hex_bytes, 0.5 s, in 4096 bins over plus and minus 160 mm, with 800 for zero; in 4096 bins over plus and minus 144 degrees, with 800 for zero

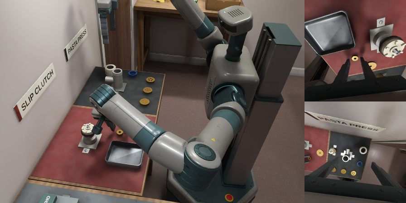R -177 518 1095, 0 100 0, 10 0 100, 128. L -104 734 712, 10 91 40, -97 0 25, 40. Base. Camera 770, 2 64 77, 100 -4 0

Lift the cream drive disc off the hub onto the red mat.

8008008008008008000007BE806795801911800AF2800800800
